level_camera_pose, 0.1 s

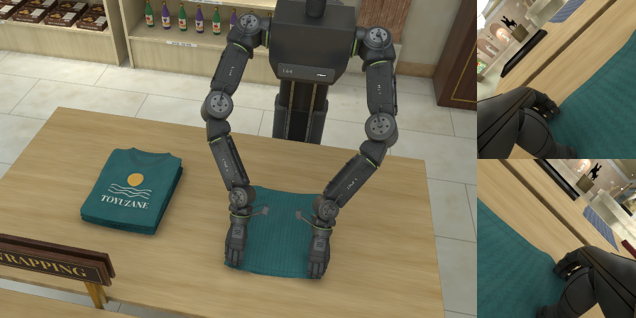R 22 1233 785, 0 100 0, -18 0 -98, 52, tips 13 7 105, 18 72 105, 3 72 105, -11 72 102, -23 74 92. L 250 1235 747, 0 100 0, 18 0 98, 52, tips 13 -7 105, 18 -72 105, 3 -72 105, -10 -72 102, -23 -70 93. Base. Camera 2055, 1 71 70, 100 -1 0
R505808446500600500482500402052t500500500i500500500m500500500r500500500l500500500 L562809437500600500518500598052t500500500i500500500m500500500r500500500l500500500 B500500500

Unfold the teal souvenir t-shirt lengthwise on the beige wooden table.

R505809446500600500482500402052l500499500 L562809437500600500518500598039t500488498i500508499m500504499r500505500l499503499
